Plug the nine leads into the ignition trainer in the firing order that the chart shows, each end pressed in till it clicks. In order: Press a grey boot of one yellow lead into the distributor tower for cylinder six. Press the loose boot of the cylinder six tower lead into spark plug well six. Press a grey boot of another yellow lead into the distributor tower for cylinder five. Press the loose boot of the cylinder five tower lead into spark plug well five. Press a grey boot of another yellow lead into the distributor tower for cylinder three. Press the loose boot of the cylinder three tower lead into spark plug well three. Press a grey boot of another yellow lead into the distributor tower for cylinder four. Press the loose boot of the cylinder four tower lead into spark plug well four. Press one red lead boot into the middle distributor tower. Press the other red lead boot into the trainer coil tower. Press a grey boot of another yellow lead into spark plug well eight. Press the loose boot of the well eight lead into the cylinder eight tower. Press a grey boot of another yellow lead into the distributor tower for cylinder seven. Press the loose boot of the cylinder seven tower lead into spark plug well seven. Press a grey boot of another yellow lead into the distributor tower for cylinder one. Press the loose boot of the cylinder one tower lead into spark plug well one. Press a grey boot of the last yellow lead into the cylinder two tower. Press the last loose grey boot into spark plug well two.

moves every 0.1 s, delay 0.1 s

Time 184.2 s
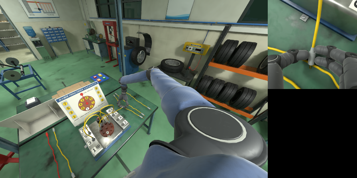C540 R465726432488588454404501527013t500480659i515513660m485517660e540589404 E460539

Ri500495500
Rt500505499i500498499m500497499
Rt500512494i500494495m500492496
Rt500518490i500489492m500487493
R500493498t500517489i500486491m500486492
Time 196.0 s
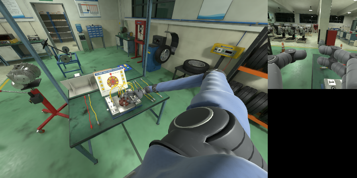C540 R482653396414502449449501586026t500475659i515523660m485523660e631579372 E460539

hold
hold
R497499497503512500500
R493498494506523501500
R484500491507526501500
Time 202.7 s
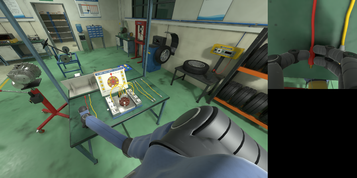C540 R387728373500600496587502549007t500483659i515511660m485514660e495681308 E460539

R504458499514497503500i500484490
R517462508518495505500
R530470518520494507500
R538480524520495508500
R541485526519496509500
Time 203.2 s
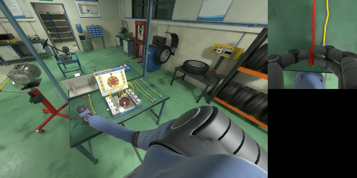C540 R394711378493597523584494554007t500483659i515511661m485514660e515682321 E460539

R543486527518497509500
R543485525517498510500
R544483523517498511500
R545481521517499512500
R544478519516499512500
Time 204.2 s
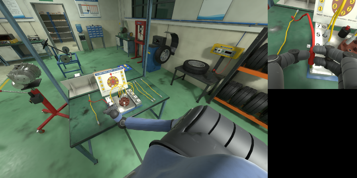C540 R439691404461558572585492553007t500483659i515511661m485514660e588668337 E460539

R544487529513502510500e550473500
R542490530512502510500e545472501
R541493532512502509500e540471503
R539495533512501508500
R536496537512500508500
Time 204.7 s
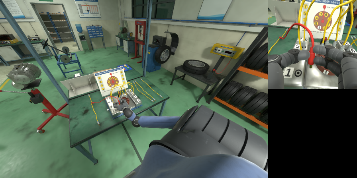C540 R464685422455530584587497548007t500483659i515510661m485514660e616651338 E460539

R531499539512500508500
R514506537512499507500e499499503
R496512532511499505500e483512504
R488513526507500503500e478515503
R488510518503500501500
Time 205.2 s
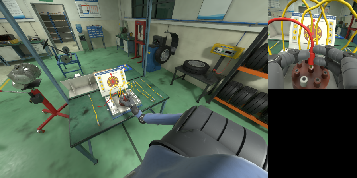C540 R472688442451507587587497549007t500483659i515510661m485514660e614650339 E460539

R494504508
R498501501
hold
hold
hold
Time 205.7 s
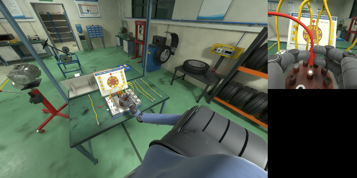C540 R470690446451506587587497549007t500483659i515510661m485514660e612652340 E460539

hold
hold
hold
hold
hold
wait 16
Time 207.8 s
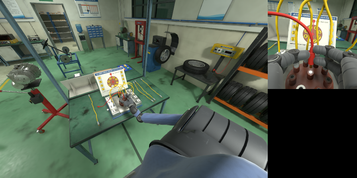C540 R470690446451506587587497549007t500483659i515510661m485514660e612652340 E460539

hold
hold
hold
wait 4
R501502499500500502500
R502505498499500503500
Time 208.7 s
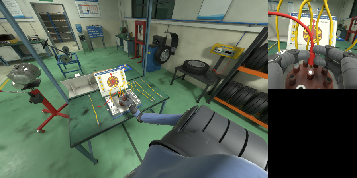C540 R471691446451505587587498549007t500483659i515510661m485514660e612652339 E460539

R501506498
R500505499
R500505499
R500504499
hold
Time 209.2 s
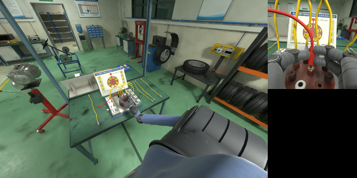C540 R471694446451505587587499549007t500483659i515510661m485514660e611654338 E460539

hold
hold
R499502498
R500506498
R500509498
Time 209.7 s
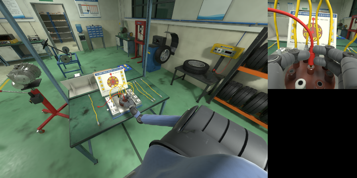C540 R471695446451505587587499549007t500483659i515510661m485514660e611654338 E460539

R499510499
R500509498
R500509498
hold
hold
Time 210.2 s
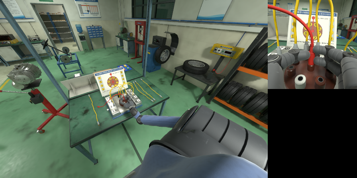C540 R471698447451505587587500549007t500483659i515510661m485514660e609656338 E460539

R500501498e501498503
R500497498e502497504
Re502498502
hold
R499496498
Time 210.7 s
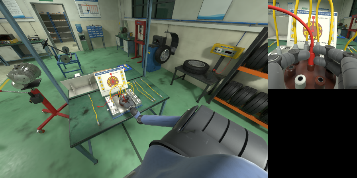C540 R471698446451505587587499549007t500483659i515510661m485514661e610655338 E460539

hold
Rm500482490
Rt500513491i500490493m500488493
Rt500502496i500503497m500500497
Rt500494499i500511499m500508499
R500497499t500492500i500513500m500509500
Rt500492502m500509501
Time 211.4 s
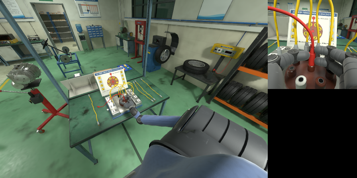C540 R471697446451505587587499549018t500479658i515519659m485520659e610655338 E460539

Rt500496501i500504501m500504501
Rt500499500m500501500
R501499497
R505497489t500501500
R510494480
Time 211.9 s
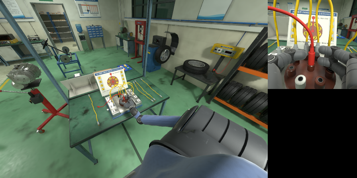C540 R471697445451505587587499549026t500475658i515523660m485524660e611655337 E460539

R516490470e520491492
R520484465e525486491
R518472468e526482495
R513461475e524479500
R510454481e521477505
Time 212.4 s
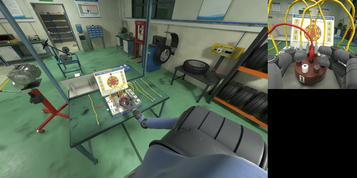C540 R480688430451506587587499549025t500476658i515523660m485523660e622649334 E460539

R508450484e520476507
R507449485e518476508
R507449485e517475509
R507450487e515474509
R505448489e513474511
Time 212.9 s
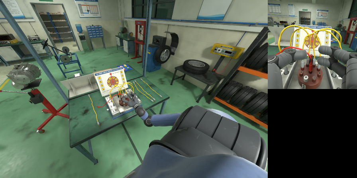C540 R484661422451506587587499549025t500476658i515523660m485523660e632636337 E460539

R502447492e511474513
R501448496e509474515
R500448498e507472517
R500448498e506471518
R500453498
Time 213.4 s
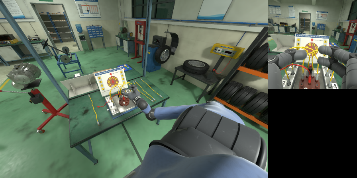C540 R485634420451506587587499549025t500476658i515523660m485523660e637623344 E460539

R500458498
R499466498
R499475498
R499486497
R500494498
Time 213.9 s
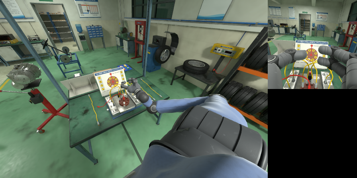C540 R485616420451506587587500549025t500476658i515523660m485523660e638613350 E460539

hold
hold
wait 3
R500499497
hold
hold
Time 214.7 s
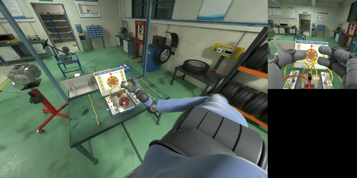C540 R486615420451505587587500549025t500476658i515523660m485523660e639613351 E460539

hold
B502499500
B508495501
B516490502
B525484503
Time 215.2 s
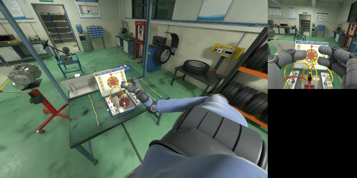C540 R485615420451505587587499549025t500476658i515523660m485523660e639613351 E460539

B534479505
B540475506
B546471506
B551469507
B555466507
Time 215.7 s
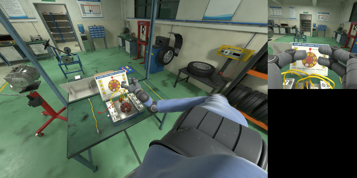C540 R486615420451505587587500549025t500476658i515523660m485523660e639612347 E460539

B556465508
B558465508
B556466507
B553467507
B550469507
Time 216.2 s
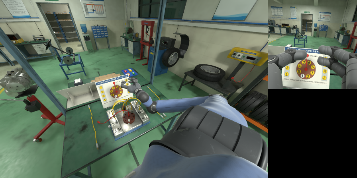C540 R486615419451505587587500549025t500476658i515523660m485523660e639613350 E460539

B544473506
B538477506
B531481505
B522486503
B513492502
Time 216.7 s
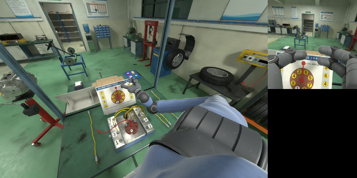C540 R486615419451505587587499549025t500476658i515523660m485523660e639613347 E460539

hold
hold
hold
hold
hold
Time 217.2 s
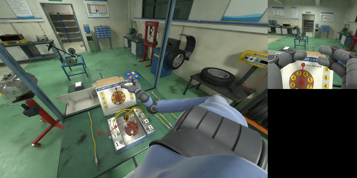C540 R486615419451505587587500549025t500476658i515523660m485523660e639613351 E460539

R490501501502495500500
R480501501505489499500
R469505502506480499500
R459511502505473498500
R454515503505469498500
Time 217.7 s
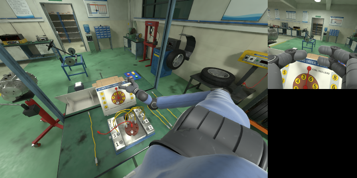C540 R475617421434500575575494566025t500476658i515523660m485523660e640603355 E460539

R454519503506467498500
R457523499506465498500
R462527494506464498500
R470530488505467497500
R475530485505470495500
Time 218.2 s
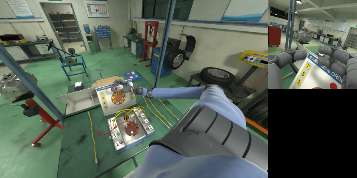C540 R449631419402497519520482596025t500476658i515523660m485523660e632604363 E460539

R480528483505472494500
R485526482505474494500
R488526482504477493500
R489525481505478492500
R490524481506479492500
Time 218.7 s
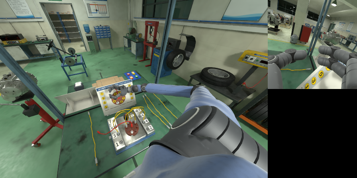C540 R441646410402506479478475594025t500476658i515523660m485523660e621609370 E460539

R490523481506480492500e464504522
R489523481506480493500e459507522
R489521481506481493500
R488519481506482493500
R488519481506482493500
